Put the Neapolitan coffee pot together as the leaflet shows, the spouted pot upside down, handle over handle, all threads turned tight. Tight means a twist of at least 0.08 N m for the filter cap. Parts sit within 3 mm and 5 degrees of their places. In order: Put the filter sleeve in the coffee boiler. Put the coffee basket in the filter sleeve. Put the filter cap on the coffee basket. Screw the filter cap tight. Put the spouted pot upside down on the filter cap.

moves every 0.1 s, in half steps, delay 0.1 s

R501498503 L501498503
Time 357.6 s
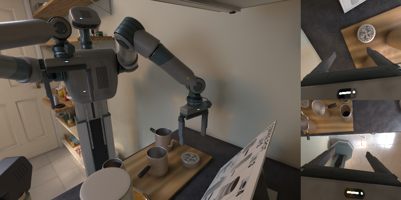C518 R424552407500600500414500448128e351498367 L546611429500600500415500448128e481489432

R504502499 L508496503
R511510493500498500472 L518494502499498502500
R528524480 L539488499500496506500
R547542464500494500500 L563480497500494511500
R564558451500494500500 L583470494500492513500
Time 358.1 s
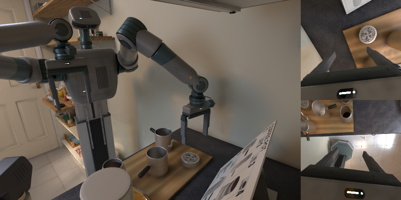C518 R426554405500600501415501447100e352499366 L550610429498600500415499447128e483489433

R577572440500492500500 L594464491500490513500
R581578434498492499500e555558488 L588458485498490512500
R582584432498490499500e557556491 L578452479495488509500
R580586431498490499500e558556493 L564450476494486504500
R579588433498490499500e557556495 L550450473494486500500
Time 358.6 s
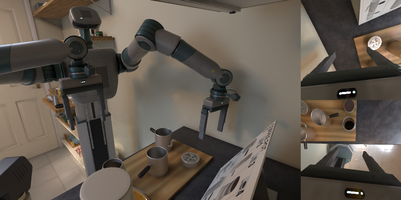C518 R442569392499600501418500442100e362510363 L567602426490599499420491441128e500491436

R579586433496490499500 L537452473492486497500
R579584433496492499500 L525456473491488497500
R573574439497492497500 L516462480491488497500
R564560446497494497500 L509470486491492497500
R546546461 L505478493492494497500
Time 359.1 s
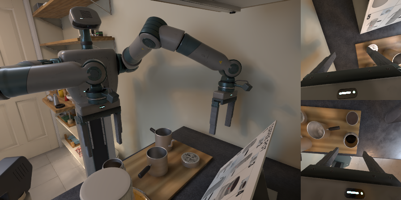C518 R458586378499600501422500437100e374521363 L574593420492599493425489434128e504489439

R530534477 L503486499494496498500
R512522490498498499500 L501492503
R506510496
hold
hold
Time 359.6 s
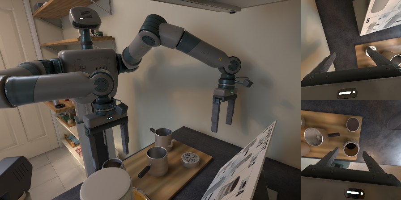C518 R463592374499600500423500436100e379525364 L575591420493599490427488433128e504487440

L499498502
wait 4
R499498504 L499496504
R496496505 L496496505
Le506500502
hold
R499498502
hold
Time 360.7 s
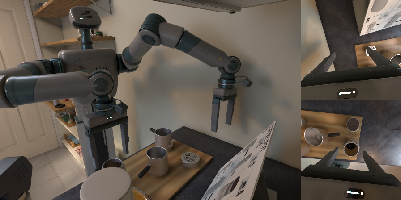C518 R463592374500600500423500436100e379525363 L575591420493599490427488433128e504486440

hold
R500516500
R499534497501500498500 L499498502
R498550499
R498554499
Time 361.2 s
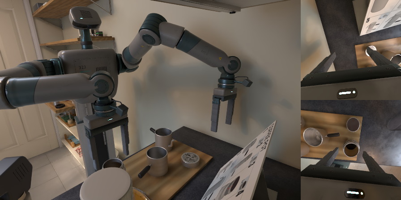C518 R463596374500600500423500436100e378528363 L575591420493599490427488433128e504486440

R498546499
R499534502
R499518502
hold
hold
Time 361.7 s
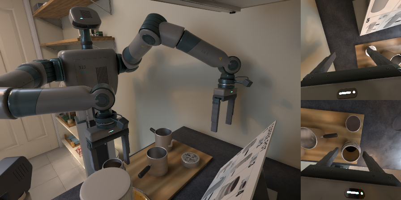C518 R463603373500600500423500436100e378532364 L575591420493599490427488433128e504486440

hold
hold
R499498502500500500462
hold
hold
hold
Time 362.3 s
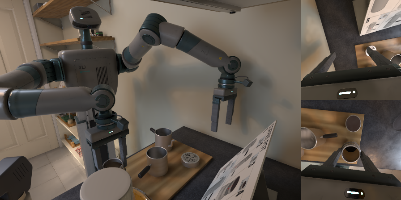C518 R463604373500600500423500436076e378532364 L575591420493599490427488433128e504486440

R499490502500500500490
R499478502500500500490
R505456508500498500490
R519434518
R542414532499494502500
R563404548499492502500
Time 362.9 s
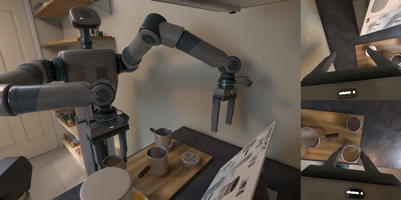C518 R464598374500600500424501435076e379529364 L575591420493599490427488433128e504486440

R585406560497490501500
R599416568497490501500e613448534
R608430571500490500500e617452542
R615446571500490500500e622464550
R609462569501490498500
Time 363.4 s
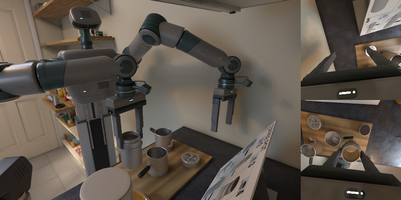C518 R481581385499600500428499431076e398518369 L575591420493599490427488433128e504486440

R598478563499492497500
R575492551499494497500
R552504533
R527508518501498498500
hold
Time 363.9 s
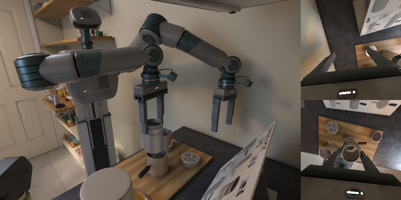C518 R500577397499600500432499427076e418515378 L575591420493599490427488433128e504486440

hold
hold
hold
hold
hold
R497498501
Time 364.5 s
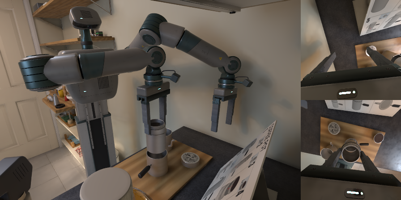C518 R502578398500600500432500427076e419516379 L575591420493599490427488433128e504486440

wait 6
R496508501
R494518498499500497500
R494526498
R496524499
R498520499500500500500
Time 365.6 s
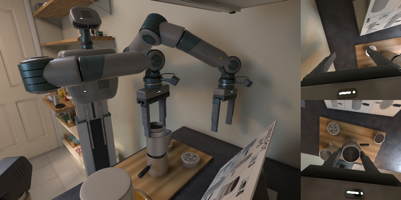C518 R501582397501600500432500427076e418518378 L575591420493599490427488433128e504486440

R497516501
R497510501
hold
hold
hold
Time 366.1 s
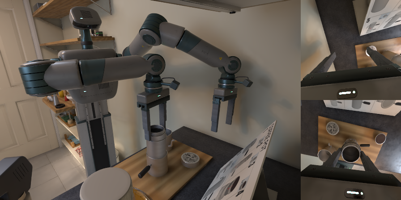C518 R502584397500600500432500427076e418519378 L575591420493599490427488433128e504486440

R497518501
R497538501
R497560501
R497570501
R497570501
R496562501
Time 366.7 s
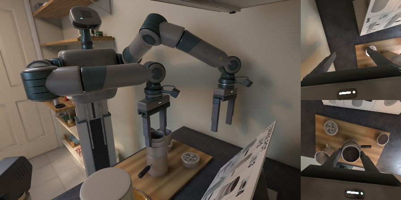C518 R502592397500600500432500427076e419524378 L575591420493599490427488433128e504486440

R495546502
R497532501
hold
R497508501
hold
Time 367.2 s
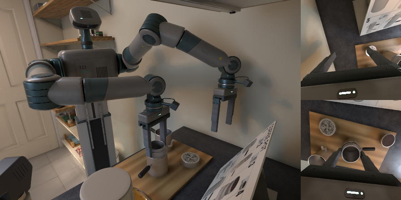C518 R502602397500600500432500427076e418530378 L575591420493599490427488433128e504486440

hold
R497502501500500500513
hold
hold
hold
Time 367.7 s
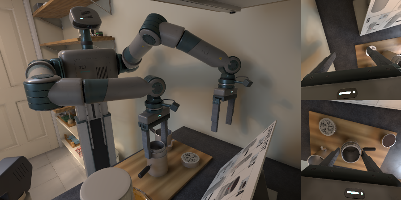C518 R502603397500600500432500427089e418530378 L575591420493599490427488433128e504486440

R497490501
R497480501
R497462501
R497442501
R491434490
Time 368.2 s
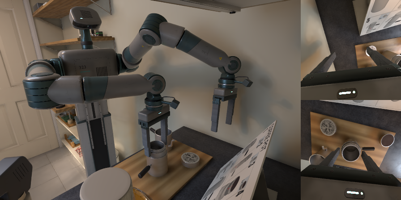C518 R502599397500600500432500427089e418529378 L575591420493599490427488433128e504486440

R484440469500498500500
R473460439500494500500
R462480410501492498500
R456500391501490498500
R451516382501490498500
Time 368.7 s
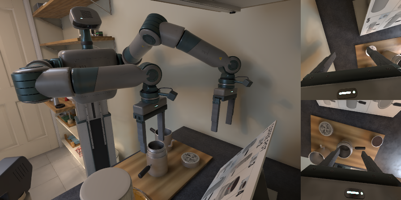C518 R498590387501600500434501425089e414523375 L575591420493599490427488433128e504486440

R450534384500490500500
R452552391500488500500
R452566402499488502500
R454578415497488501500
R457576429497490501500
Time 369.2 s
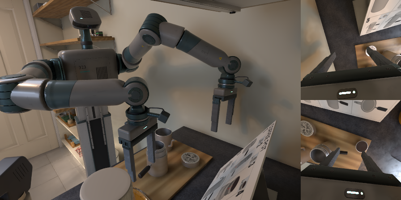C518 R488599364501600501441501420089e403528370 L575591420493599490427488433128e504486440

R462570442497492501500
R473552458497494501500
R480538474
R490524488498498499500
R495512496
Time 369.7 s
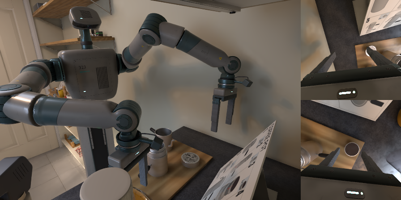C518 R482612354500600500445500417089e399535369 L575591420493599490427488433128e504486440

hold
hold
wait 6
R499516502
R500532500
R500540500
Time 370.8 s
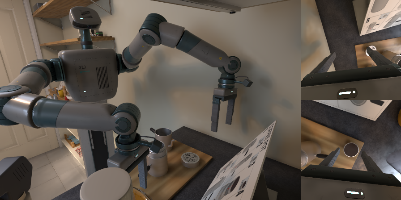C518 R482613353500600500445500417089e398536369 L575591420493599490427488433128e504486440

R500532500
hold
R497508501
hold
hold
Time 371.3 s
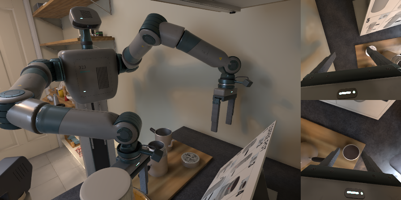C518 R482620353500600500445500417089e399540370 L575591420493599490427488433128e504486440

hold
R497498501500498500464
hold
hold
R499498504500500500500
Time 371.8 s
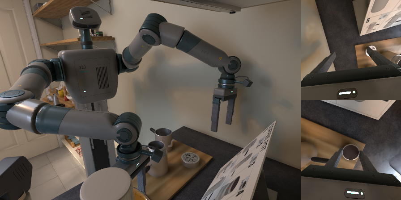C518 R482620353500600500446500416067e399540370 L575591420493599490427488433128e504486440

R499494502500500500490
R499484502500500500490
R499470504500500500490
R503446514500498500500
R511426527500496500500
R523406549500490500500
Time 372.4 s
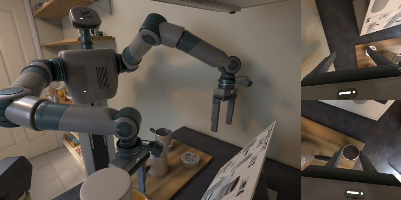C518 R483615354500600500446500416067e399538369 L575591420493599490427488433128e504486440

R531396567500486500500
R538396584500484500500
R539400593499482502500
R543412605500482500500
R543424611500484500500
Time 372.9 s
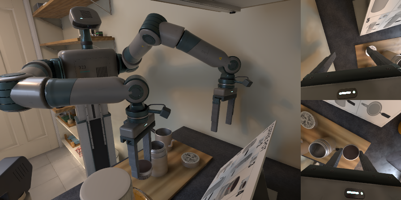C518 R490595368500600499455499411067e403527370 L575591420493599490427488433128e504486440

R545440618502484501500
R545454618502484501500
R540470608502486501500
R533486591500488500500
R524498564
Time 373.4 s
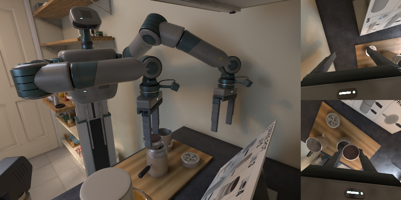C518 R499585391500600500465500406067e414520376 L575591420493599490427488433128e504486440

R513506541
R505506521
R500502511503498499500
hold
hold
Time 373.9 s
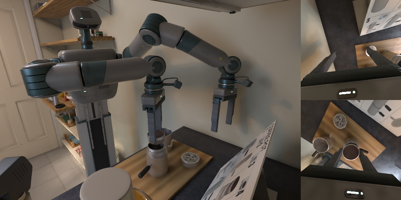C518 R502585398500600500467500405067e419520379 L575591420493599490427488433128e504486440

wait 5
R496498499498500499500
hold
hold
R496498501
hold
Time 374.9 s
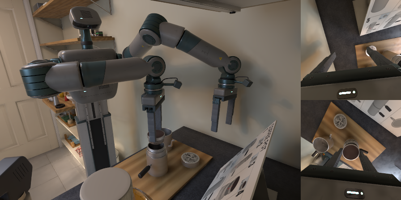C518 R502585398500600500468500405067e419521378 L575591420493599490427488433128e504486440

hold
R496510501
R496520499
R496526499
R496526499
R496522501
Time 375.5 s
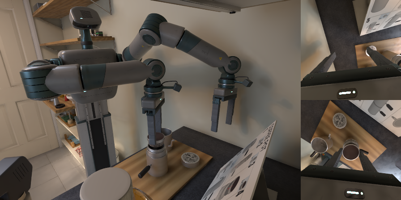C518 R501589397500600500468500405067e418523378 L575591420493599490427488433128e504486440

R497516501
R497508501
hold
hold
hold
R497508501
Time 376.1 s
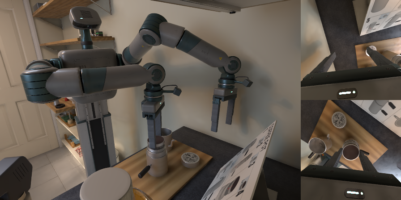C518 R501592397500600500468500405067e418524378 L575591420493599490427488433128e504486440

R497516501
R497520501
R497518501
R497512501
hold
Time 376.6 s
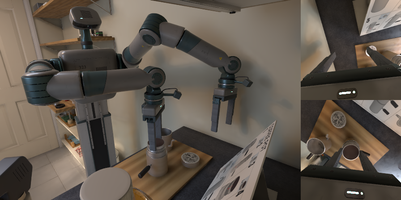C518 R501595397500600500468500405067e418526378 L575591420493599490427488433128e504486440

hold
R497502501500500500514
hold
hold
hold
R496490501
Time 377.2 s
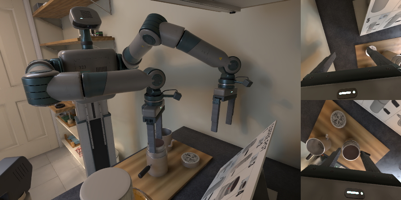C518 R502596397500600500468500405081e418527378 L575591420493599490427488433128e504486440

R496476501
R504466499
R518458496499498497500
R543474494498494495500
R573502492496490492500
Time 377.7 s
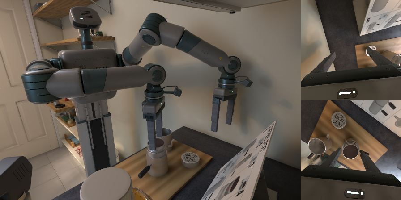C518 R502592397500600500468500405081e419524378 L575591420493599490427488433128e504486440

R597536503495486490519
R608564520496484488500
R610576537497484486500
R608582549497484484500
R597576550497486484500
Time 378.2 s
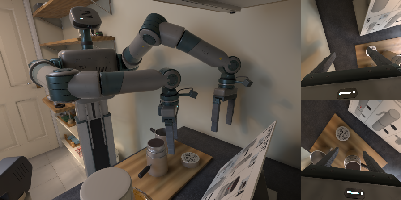C518 R521598398506600498477500403100e432529388 L575591420493599490427488433128e504486440

R582570544497488486500
R562556535497490490500
R539542522496494492500
R519528511
R507514505
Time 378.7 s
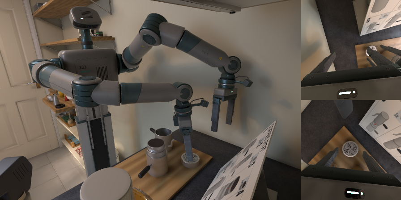C518 R538613407514599498485500401100e443538400 L575591420493599490427488433128e504486440

hold
hold
hold
hold
R498522499
R498542499
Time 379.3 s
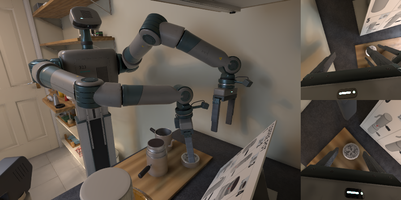C518 R539614407515599497485500401100e444539401 L575591420493599490427488433128e504486440

R496550499
R498540499501498498500
R496524501
hold
hold
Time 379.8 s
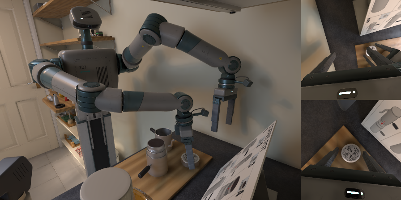C518 R539622407515599498486500401100e444543402 L575591420493599490427488433128e504486440

hold
hold
R498498499500502500462
hold
hold
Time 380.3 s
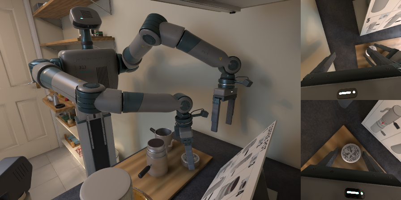C518 R539623406516599498486500401080e444544402 L575591420493599490427488433128e504486440

hold
R497490503500500500490
R495480502500498500490
R492460499500498500490
R484434496501498498500
R474412491503496499500
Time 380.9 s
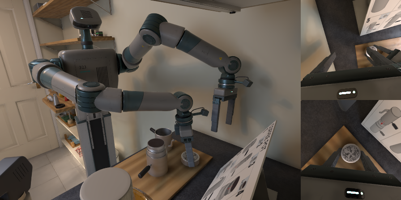C518 R539620407516599498486500401076e443542401 L575591420493599490427488433128e504486440

R458394487503494499500
R449384484503492499500
R441380481503490499500
R430386481503490499500
R418396481502490501500
